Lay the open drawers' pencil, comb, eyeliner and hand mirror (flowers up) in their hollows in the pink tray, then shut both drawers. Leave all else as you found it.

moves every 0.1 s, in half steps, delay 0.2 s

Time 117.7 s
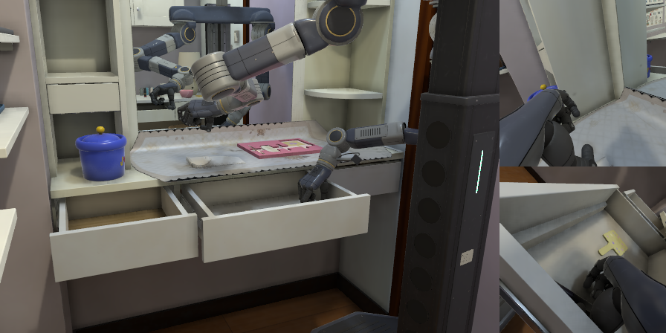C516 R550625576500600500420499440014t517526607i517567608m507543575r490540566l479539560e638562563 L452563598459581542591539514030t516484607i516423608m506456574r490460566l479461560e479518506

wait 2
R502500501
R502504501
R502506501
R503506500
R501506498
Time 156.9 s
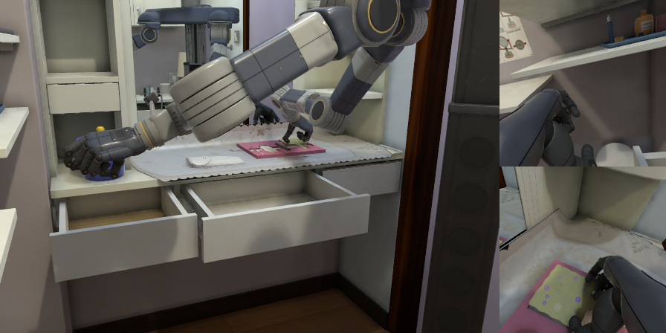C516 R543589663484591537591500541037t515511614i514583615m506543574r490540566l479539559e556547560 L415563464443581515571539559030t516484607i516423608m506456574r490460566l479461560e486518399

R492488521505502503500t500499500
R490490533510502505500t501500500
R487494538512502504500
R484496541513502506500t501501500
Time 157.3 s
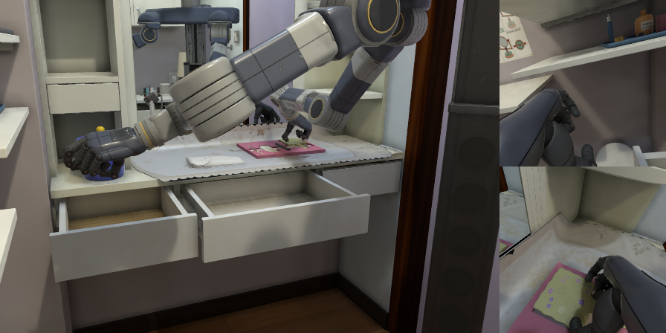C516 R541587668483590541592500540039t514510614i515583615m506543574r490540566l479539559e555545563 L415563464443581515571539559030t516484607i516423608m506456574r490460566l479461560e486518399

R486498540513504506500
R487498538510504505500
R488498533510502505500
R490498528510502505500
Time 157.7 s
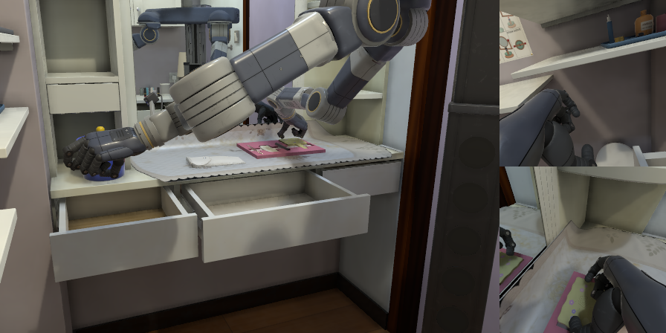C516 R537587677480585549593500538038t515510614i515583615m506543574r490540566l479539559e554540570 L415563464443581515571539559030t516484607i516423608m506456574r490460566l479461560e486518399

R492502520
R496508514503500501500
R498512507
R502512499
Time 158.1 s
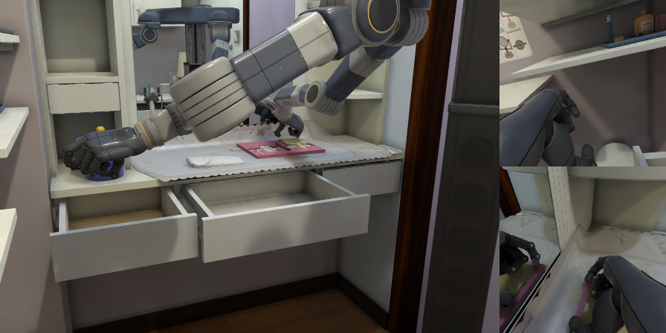C516 R535587682479582553593500537038t515511614i515583615m506543574r490540566l479539559e554536575 L415563464443581515571539559030t516484607i516423608m506456574r490460566l479461560e486518399

hold
R501500497
hold
hold
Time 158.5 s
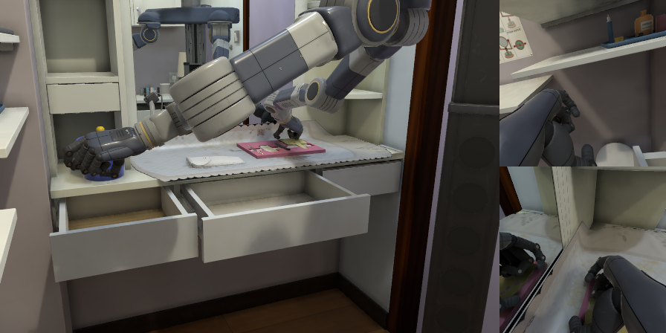C516 R535590683479582553593500537038t515511614i515583615m506543574r490540566l479539559e554535576 L415563464443581515571539559030t516484607i516423608m506456574r490460566l479461560e486518399

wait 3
R503498497
hold
hold
R501498497
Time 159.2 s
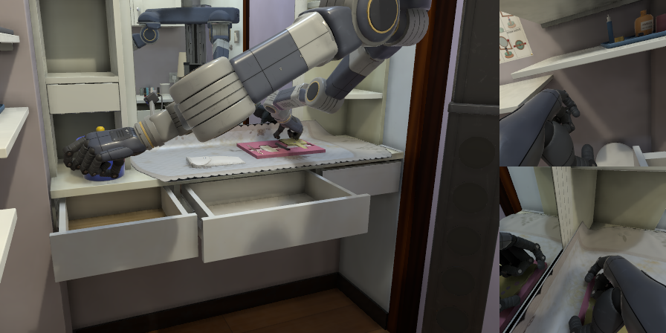C516 R535590683479582553593500537038t515511614i515583615m506543574r490540566l479539559e554536575 L415563464443581515571539559030t516484607i516423608m506456574r490460566l479461560e486518399

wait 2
R503498495
R503498491
R505498490
R504498492
R503498495
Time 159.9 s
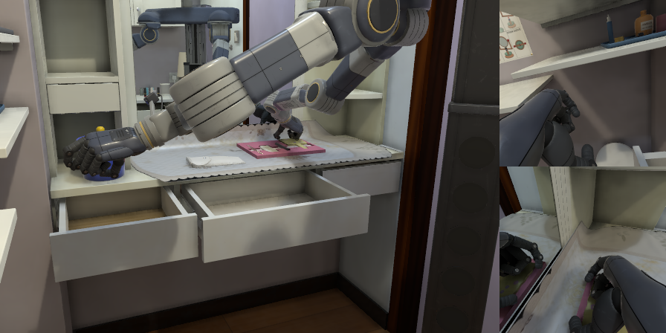C516 R535589682479582553593500537038t515511614i515583615m506543574r490540566l479539559e554537574 L415563464443581515571539559030t516484607i516423608m506456574r490460566l479461560e486518399

R503498495
R503498495
R503498495
hold
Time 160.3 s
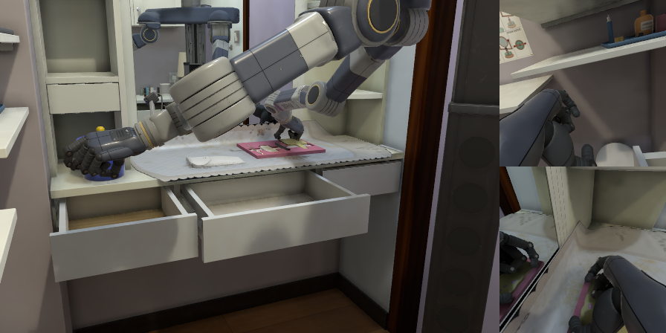C516 R536589681479582553593500537038t515511614i515583615m506543574r490540566l479539559e554538573 L415563464443581515571539559030t516484607i516423608m506456574r490460566l479461560e486518399

hold
hold
hold
R503500497t500500499
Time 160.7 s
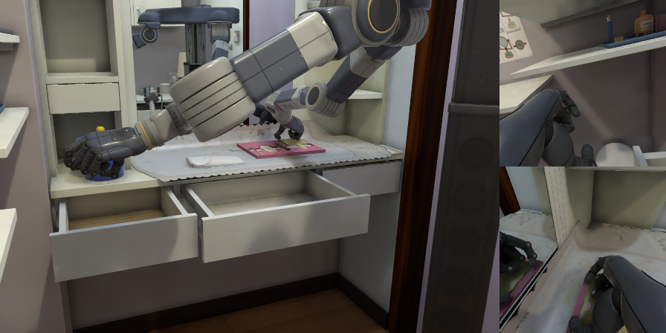C516 R536589680479582553593500537038t515511614i515583615m506543574r490540566l479539559e554538572 L415563464443581515571539559030t516484607i516423608m506456574r490460566l479461560e486518399

hold
R503500495
hold
R503498497
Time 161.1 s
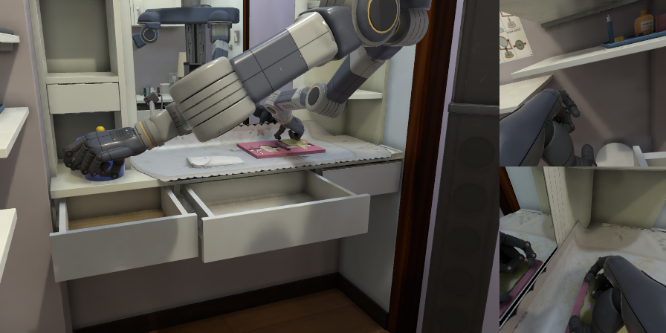C516 R536590680479582553593500537038t515511613i515583615m506543574r490540566l479539559e554539572 L415563464443581515571539559030t516484607i516423608m506456574r490460566l479461560e486518399

hold
Rt500500501
hold
hold
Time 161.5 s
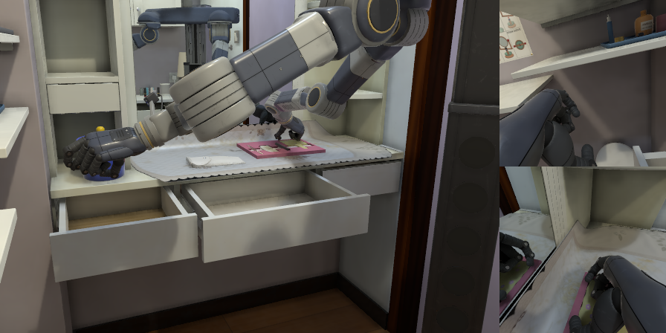C516 R536590680479582553593500537038t515511614i515583615m506543574r490540566l479539559e554539571 L415563464443581515571539559030t516484607i516423608m506456574r490460566l479461560e486518399

R501478497
R501458496
R500446487502496499500
R498442475501490497500
R493450454502480493500
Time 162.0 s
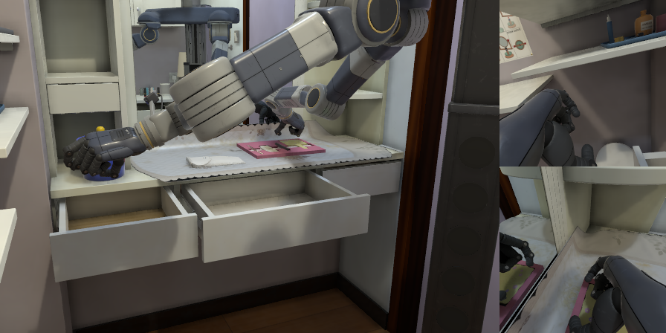C516 R536582679478582553592500538038t515511614i515583615m506543574r490540566l479539559e554541569 L415563464443581515571539559030t516484607i516423608m506456574r490460566l479461560e486518399

R490462436504472488500
R489472428506470485500
R488478426504470486500
R486484427504468486500
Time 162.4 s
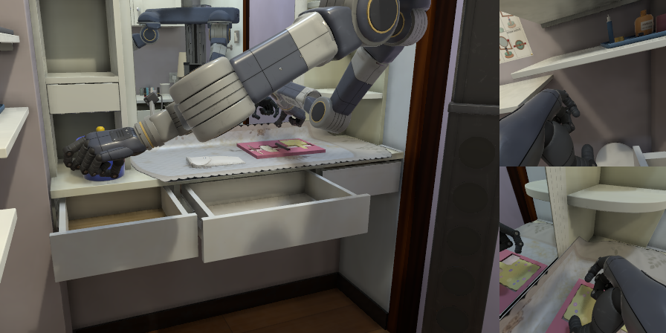C516 R533573664475583551582490557038t515511614i515583615m506543574r490540566l479539559e558550555 L415563464443581515571539559030t516484607i516423608m506456574r490460566l479461560e486518399

R486484427506468485500
R489482428506468487500
R489482428504468488500
R487484428504468488500
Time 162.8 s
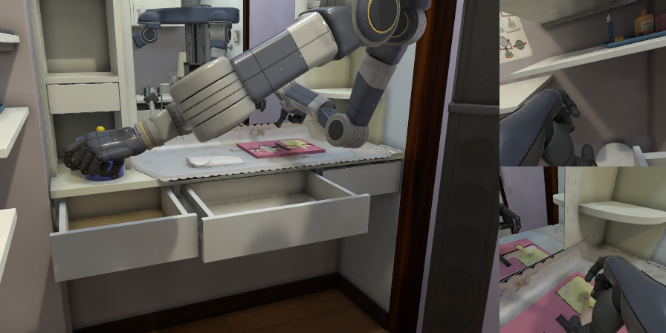C516 R530569647472583547564480574038t515511614i515583615m506543574r490540566l479539559e568558543 L415563464443581515571539559030t516484607i516423608m506456574r490460566l479461560e486518399

R486484427506468487500
R488484426507468489500
R489486428507468489500
R487486428507470489500
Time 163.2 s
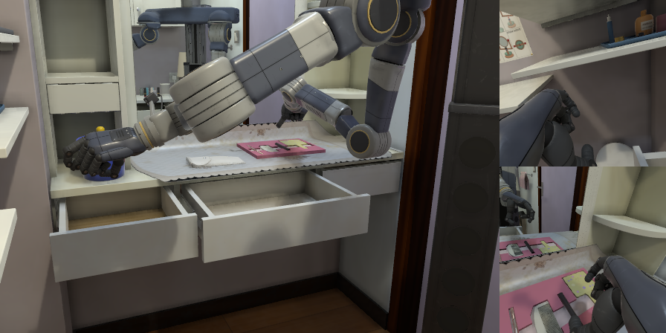C516 R527565631468584544542470586038t515511614i515583615m506543574r490540566l479539559e582562534 L415563464443581515571539559030t516484607i516423608m506456574r490460566l479461560e486518399

R487486428507468489500
R489488428507468489500
R489490428507468489500
R487488428508468491500
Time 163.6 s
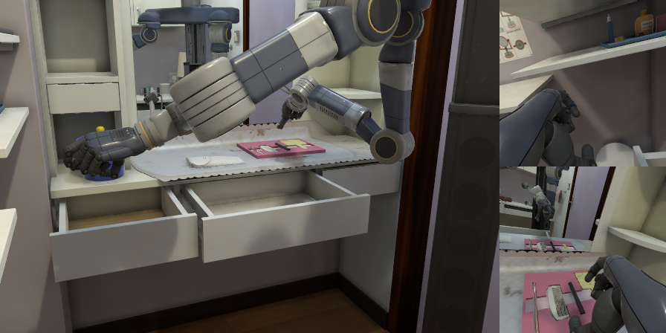C516 R524563614465584541517463591038t515511614i515583615m506543574r490540566l479539559e595562528 L415563464443581515571539559030t516484607i516423608m506456574r490460566l479461560e486518399

R487490428510468491500
R487490428510468491500
R489490428508468491500
R490490430508470491500
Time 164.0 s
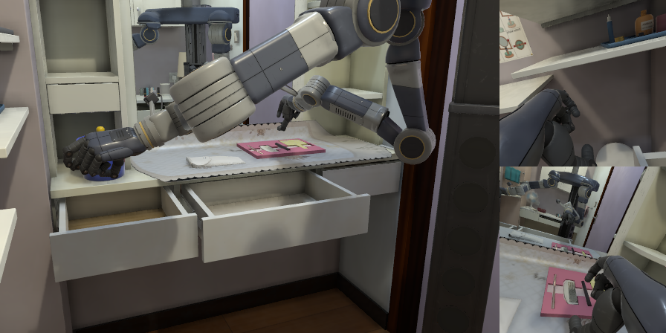C516 R521560598462584538492456589038t515511614i515583615m506543574r490540566l479539559e608560525 L415563464443581515571539559030t516484607i516423608m506456574r490460566l479461560e486518399

R488490432510470492500
R490490438508472493500
R492492444506476494500e533488512
R493494452507478496500
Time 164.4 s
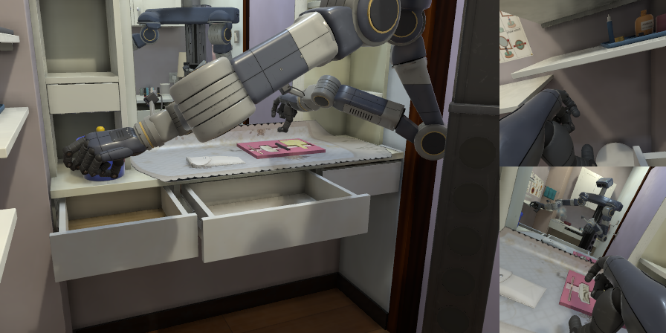C516 R518558584459584535470451582038t515511614i515583615m506543574r490540566l479539559e618557525 L415563464443581515571539559030t516484607i516423608m506456574r490460566l479461560e486518399

R493494460507482496500
R496496476503488497500
hold
hold
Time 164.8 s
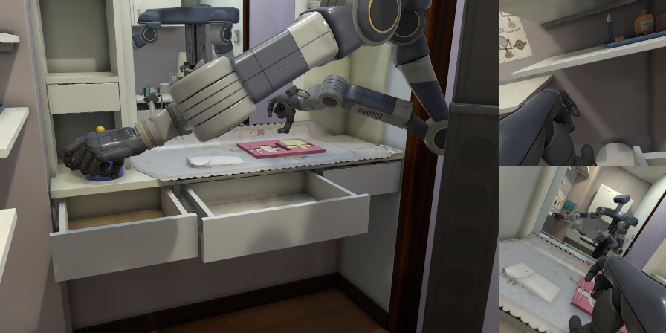C516 R516557576457584534460449576038t515511614i515583615m506543574r490540566l479539559e623555527 L415563464443581515571539559030t516484607i516423608m506456574r490460566l479461560e486518399

hold
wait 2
R503500503
hold
hold
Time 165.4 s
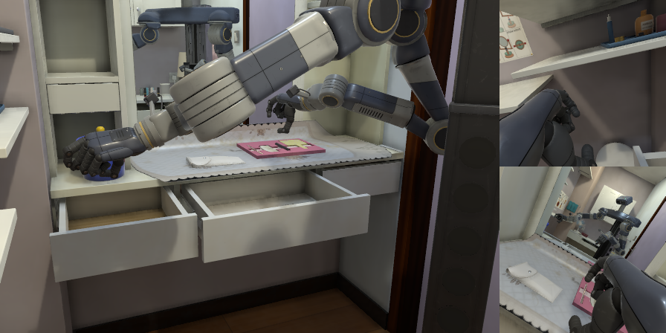C516 R517557577457584533460449576038t515511614i515583615m506543574r490540566l479539559e623555527 L415563464443581515571539559030t516484607i516423608m506456574r490460566l479461560e486518399

hold
R502504499 L502502499
R502514499e500514500 L502512499e500514500
R502528499e498532501 L502528499e498530501
R502542499e500542500 L502542499e501542502
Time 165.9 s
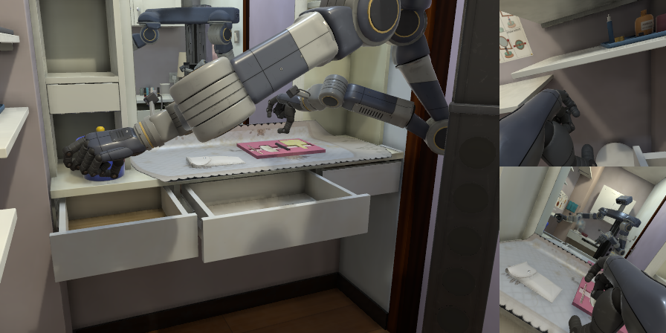C516 R517559577457584533460449576038t515511614i515583615m506543574r490540566l479539559e623556527 L415565464443581515571539559030t516484607i516423608m506456574r490460566l479461560e486519399

R503550501e504540499 L503550501e501548504
R503546501e502540499 L503546501e501544502
R502542499e500540500 L502540499e500542500
R502538499e498540501 L502536499e500540500
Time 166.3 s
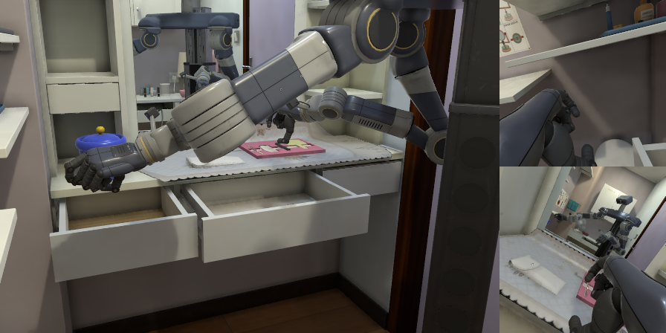C516 R517569577457584533460449576038t515511614i515583615m506543574r490540566l479539559e624565527 L415575464443581515571539559030t516484607i516423608m506456574r490460566l479461560e486529399

R502540499e498540501 L502536499e500540500
R502538499e498540501 L502536499e498538501
R502538499e498540501 L502538499e498538501
R503534501e498542501 L502534499e498538501
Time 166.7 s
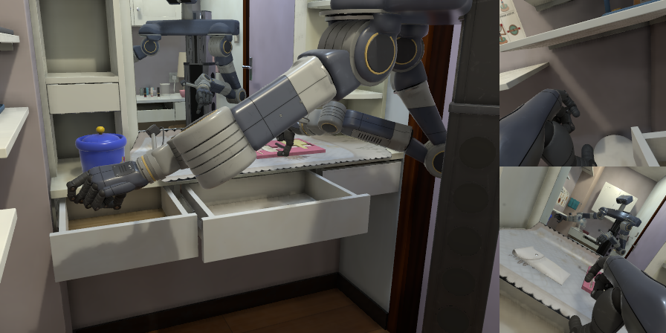C516 R517578577457584533460449576038t515511614i515583615m506543574r490540566l479539559e624573527 L415584464443581515571539559030t516484607i516423608m506456574r490460566l479461560e487537399

R503526501e494544500 L503524501e497534499
R502512499e494528500 L502510499
hold
hold
